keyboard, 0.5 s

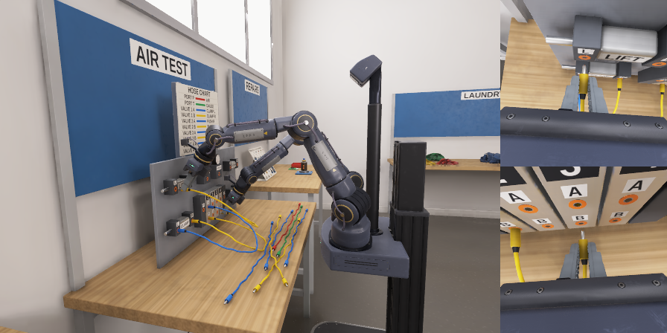R -133 414 1424, -55 82 17, 29 -1 96, 12. L -242 216 1069, -54 83 16, 29 0 96, 12. Base. Camera 511, 0 14 99, 100 3 0

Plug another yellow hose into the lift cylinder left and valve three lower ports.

R> a19 r1 w6 x12 L> a20 r1 w6 x12
